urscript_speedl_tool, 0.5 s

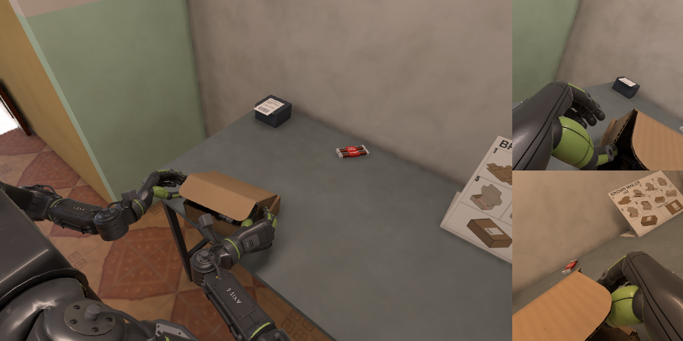R 16 646 501, 14 39 91, 97 -25 -4, 0, tips 20 40 124, 21 56 127, 4 52 124, -12 47 121, -27 48 109. L -214 638 599, 84 39 38, 31 24 -92, 35, tips 18 -19 125, 21 -68 125, 4 -69 125, -12 -69 122, -28 -71 109. Base. Camera 759, 0 70 72, 100 0 0

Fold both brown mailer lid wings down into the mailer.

speedl(in_tool([0.000, -0.001, 0.002, 0.00, 0.00, 0.00]), a=5) # right
rq_move(255) # right
set_thumb([0.000, 0.000, 0.000]) # right
set_index([0.000, 0.003, 0.002]) # right
set_middle([0.000, -0.003, -0.002]) # right
set_ring([0.000, 0.000, 0.000]) # right
set_little([0.000, 0.000, 0.000]) # right
speedl(in_tool([0.243, -0.077, -0.003, -0.34, -0.21, 0.12]), a=5) # left
rq_move(156) # left
set_thumb([-0.002, 0.006, 0.000]) # left
set_index([0.000, -0.009, 0.000]) # left
set_middle([0.000, -0.009, 0.000]) # left
set_ring([0.000, -0.006, 0.000]) # left
set_little([0.000, -0.006, 0.000]) # left
set_base([0.000, 0.000, 0.000])
